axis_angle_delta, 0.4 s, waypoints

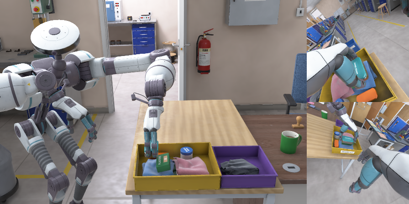R 617 -206 184, -1 10 -99, 99 16 0, 101, tips 21 -2 153, 30 118 155, 6 119 155. L 842 -27 117, 3 -4 -100, -64 77 -5, 85, tips 21 -6 154, 30 -112 155, 6 -113 155. Base. Camera 1587 -842 757, -62 69 -37, 76 65 -3

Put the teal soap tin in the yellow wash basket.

right position: 0.0 0.0 0.0; rotation: 0.89 -0.42 0.16 0.1; gripper: 10.1; thumb: 0.0 -0.1 0.0; index: 0.0 0.0 0.0; middle: 0.0 0.0 0.0
left position: 0.3 -1.9 -0.7; rotation: -0.29 -0.95 0.08 0.4; gripper: 7.1; thumb: 0.0 -1.5 0.0; index: 0.0 1.0 0.1; middle: 0.0 0.6 0.0
base: 0.0 0.0 0.0
